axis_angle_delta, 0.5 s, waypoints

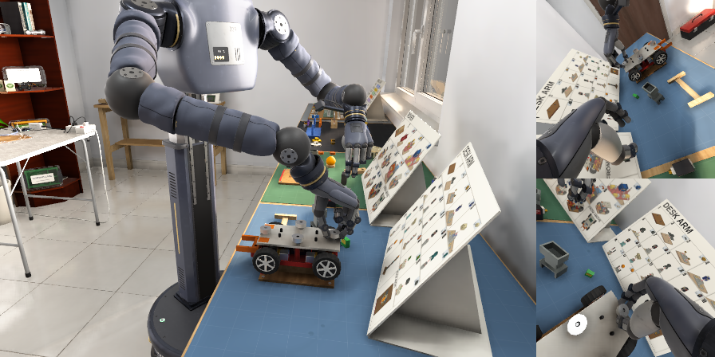R 598 -106 855, 0 0 -100, 51 86 -1, 16, tips 14 32 124, 24 63 125, 6 63 125, -10 40 60, -21 40 54. L 449 169 895, 0 0 -100, -67 74 0, 37, tips 14 -20 125, 23 -73 125, 7 -73 125, -10 -40 66, -21 -39 59. Base. Camera 995 -687 1216, -68 66 -33, 70 72 0

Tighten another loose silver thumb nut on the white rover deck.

right position: -0.1 0.2 -0.1; rotation: -0.01 0.00 -1.00 38.5; gripper: 0.1; thumb: 0.3 1.2 -0.3; index: -0.2 -0.8 -0.3; middle: 0.0 -0.6 -0.2; ring: 0.0 0.1 -0.4; little: 0.0 0.1 -0.3
left position: 0.0 0.0 0.0; gripper: 3.7; thumb: 0.0 0.0 0.0; ring: 0.0 0.0 0.0; little: 0.0 0.0 0.0
base: 0.0 0.0 0.0
